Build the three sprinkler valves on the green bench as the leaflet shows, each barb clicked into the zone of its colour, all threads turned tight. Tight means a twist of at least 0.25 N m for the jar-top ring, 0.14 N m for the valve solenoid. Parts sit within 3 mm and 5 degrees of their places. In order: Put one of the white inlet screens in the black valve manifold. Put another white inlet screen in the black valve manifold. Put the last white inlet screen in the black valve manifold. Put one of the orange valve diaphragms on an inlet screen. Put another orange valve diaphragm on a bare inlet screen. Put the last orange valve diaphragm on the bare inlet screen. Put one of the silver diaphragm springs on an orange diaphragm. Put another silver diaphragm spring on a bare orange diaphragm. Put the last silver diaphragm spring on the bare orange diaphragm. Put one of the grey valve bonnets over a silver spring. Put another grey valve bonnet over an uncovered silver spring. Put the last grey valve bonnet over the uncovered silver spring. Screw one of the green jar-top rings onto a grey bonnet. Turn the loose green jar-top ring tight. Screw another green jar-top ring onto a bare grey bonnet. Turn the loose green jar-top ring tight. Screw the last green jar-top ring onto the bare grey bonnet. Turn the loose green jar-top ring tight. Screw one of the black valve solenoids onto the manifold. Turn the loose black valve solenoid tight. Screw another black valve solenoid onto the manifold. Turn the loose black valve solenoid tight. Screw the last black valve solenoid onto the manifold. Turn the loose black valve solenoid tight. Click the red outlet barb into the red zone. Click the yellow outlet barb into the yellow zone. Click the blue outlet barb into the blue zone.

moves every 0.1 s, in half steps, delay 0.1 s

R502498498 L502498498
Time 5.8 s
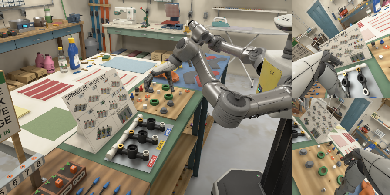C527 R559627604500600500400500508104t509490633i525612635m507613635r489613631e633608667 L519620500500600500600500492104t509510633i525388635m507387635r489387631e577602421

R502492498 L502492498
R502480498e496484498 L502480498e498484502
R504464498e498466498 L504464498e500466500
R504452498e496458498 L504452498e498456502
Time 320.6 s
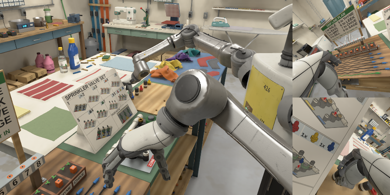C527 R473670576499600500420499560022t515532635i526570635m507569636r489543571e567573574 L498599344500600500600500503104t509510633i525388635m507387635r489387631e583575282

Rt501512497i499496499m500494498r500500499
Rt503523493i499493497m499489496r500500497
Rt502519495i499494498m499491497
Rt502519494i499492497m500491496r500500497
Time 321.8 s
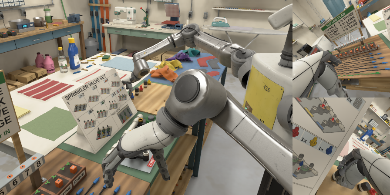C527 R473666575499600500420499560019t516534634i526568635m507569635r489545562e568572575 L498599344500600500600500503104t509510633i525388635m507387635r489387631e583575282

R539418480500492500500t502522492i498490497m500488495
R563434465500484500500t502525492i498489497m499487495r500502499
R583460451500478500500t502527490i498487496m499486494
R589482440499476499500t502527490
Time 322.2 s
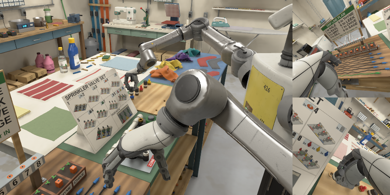C527 R483652570498600500415498553018t516534634i526569635m507569635r489546560e580564578 L498599344500600500600500503104t509510633i525388635m506387635r489387631e583575282

R581494429500474497500t502527490
R558500412500472497500t502527490
R535502398497472497500t502527490e494494497
R513502391497472497500t502527490e468498492
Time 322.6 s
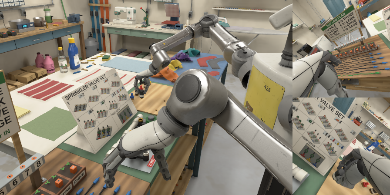C527 R498650553498600501406498535018t516534634i526568635m506569635r489547560e592560581 L498599344500600500600500503104t509510633i525388635m507387635r489387631e583575282

R495498389499472499500t502526490
R485500391499472499500t502526490
R478498392500474500500t502526490
R473498396500476500500t502526490
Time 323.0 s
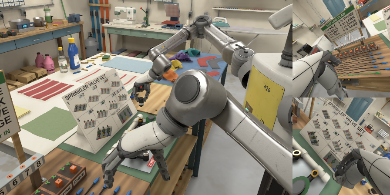C527 R496651529499600500401499514018t516534634i526568635m506569635r489547560e582561578 L498599344500600500600500503104t509510633i525388635m507387635r489387631e583575282

R470496396497476500500t502526490
R469498394497476500500t502526490e418510462
R468498396500476500500t502526490e415506454
R469498397500478500500t502526490
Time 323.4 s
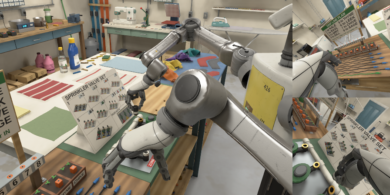C527 R489651506500600499400500496018t516534634i526568635m506569635r489547560e566564572 L498599344500600500600500503104t509510633i525388635m507387635r489387631e583575282

R469498397499478501500t502526490
R469496397499476501500t502526490
R469498397499476501500t502526490
R469500397499478501500t501526490
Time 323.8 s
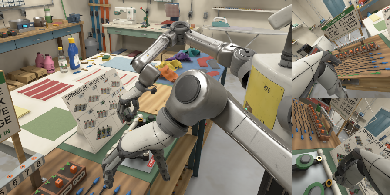C527 R481651480500600499403500476018t516534634i526568635m506569635r489547560e545567557 L498599344500600500600500503104t509510633i525388635m507387635r489387631e583575282

R470504402499478501500t501526490e435516435
R474512414500480503500t501526490e445514439
R479520432500484503500t501526490
R490530460499490501500t501526490
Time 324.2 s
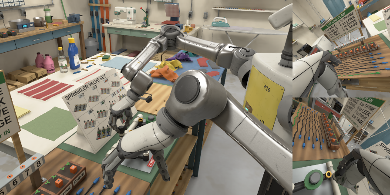C527 R475653462500600500407500463018t516534634i526568635m506569635r489547560e535569547 L498599343500600500600500503104t509510633i525388635m507387635r489387631e583575282

R498534486t501526490
R500522500t501526490
R501506504t501526490
R503500503t501526490
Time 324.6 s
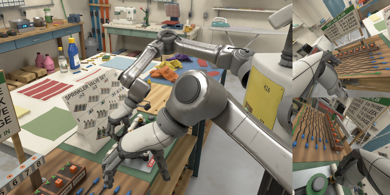C527 R473659458500600499408500460018t516534634i526568635m506569635r489547560e531574542 L498599344500600500600500503104t509510633i525388635m507387635r489387631e583575282

Rt501526490
Rt501526490
Rt501526490
R503498503t501526490
Rt501526490
R503498503t501526490
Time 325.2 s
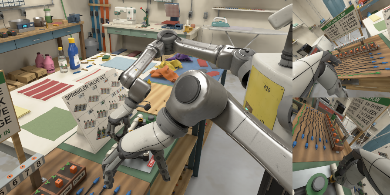C527 R474659459500600499408499461018t516534634i526568635m506569635r489547560e531574542 L498599343500600500600500503104t509510633i525388635m507387635r489387631e583575282

Rt501526490i497486495
Rt501526490
Rt501526490
Rt501526490
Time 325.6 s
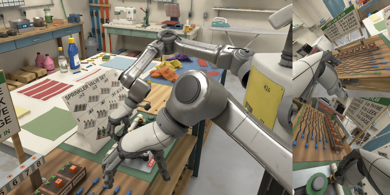C527 R474659459500600499408499461018t516534634i525568635m506569635r489547560e531574542 L498599344500600500600500503104t509510633i525388635m507387635r489387631e583575282

R504498502t501526490
R506502503t500526490
R504506502t500526490
R503510500t500526490
R503510500t500526490
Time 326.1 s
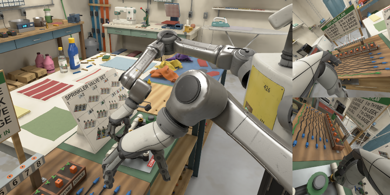C527 R474661459500600499408499461018t516534634i525568635m506569635r489547560e531575542 L498599344500600500600500503104t509510633i525388635m507387635r489387631e583575282

R501508501t500526490
Rt500526490m500486494
Rt500527490i498487496
Rt500527490
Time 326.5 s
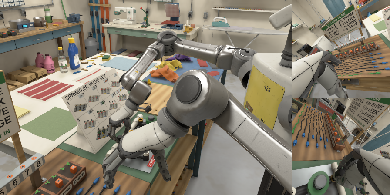C527 R474661459500600499408499460018t516534634i525568635m507568635r489547560e531575542 L498599343500600500600500503104t509510633i525388635m507387635r489387631e583575282

Rt500527490
R503502503501522499500t500527490
R503502503501564499500t500527490
R501502501500592500500t500526490
R501502501500600500500t500526490
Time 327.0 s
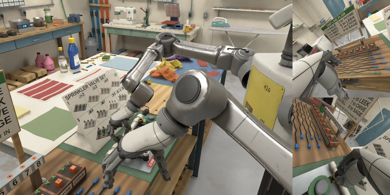C527 R474661459500600499400500491018t516534634i525568635m507568635r489547560e529576539 L498599343500600500600500503104t509510633i525388635m507387635r489387631e583575282

R503502503501602499500t500527490
R503502503501604499500t500527490
R503502503503604500500t500527490
R503502503504602499500t500527490
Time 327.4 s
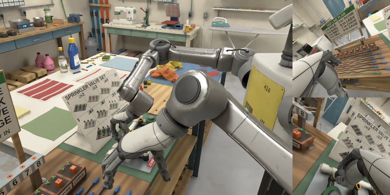C527 R474661458500600498422501563018t516533634i525568635m507568635r489547560e521581524 L498599343500600500600500503104t509510633i525388635m507387635r489387631e583575282

R503504503503600497500t500527490e477516414
R506504503501602499500t500527490e481486410 Le494502503
R506504503501602499500t499527490e485472412 Le496504501
R506502503501602499500t499527490e491482421
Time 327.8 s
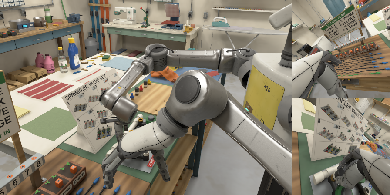C527 R474662458500600499488501599018t516533634i525568635m507568635r489547560e516582506 L498600343500600500600500503104t509510633i525388635m507387635r489387631e583575282

R506502503501602499500t499527490e495502436
R506502503499602499500t499527490m499487495
R506502503499602499500t499527490e498538474
R506502503499600499500t499527490
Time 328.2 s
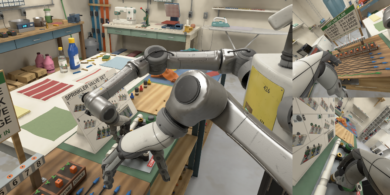C527 R474662458500600499561501579018t516533634i525568635m507568635r489547560e515582494 L498599343500600500600500503104t509510633i525388635m507387635r489387631e583575282

R504502502500600500500t499527490
R504502502500602500500t499527490
R504502502499602499500t499527490
R504502502497602500500t499527490
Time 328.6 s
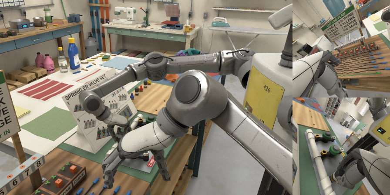C527 R474662459500600501599500514018t516533634i525568635m506568635r489547560e515590496 L498599344500600500600500503104t509510633i525388635m507387635r489387631e583575282

R504502502499602501500t499527490
R504502502497602500500t499527490
R504504502497602500500t499527490
R504502502497602500500t499527490
